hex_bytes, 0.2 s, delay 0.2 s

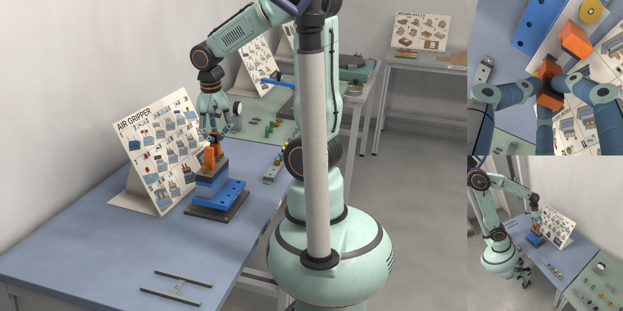R -34 555 1376, 11 99 11, -95 7 31, 14, tips 0 -12 145, 13 8 146, -15 8 146. Base. Camera 768, 1 41 91, 100 -3 0

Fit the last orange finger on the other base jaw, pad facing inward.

7EA7DA82D75988F809FFF800800800800800800800800800800800800
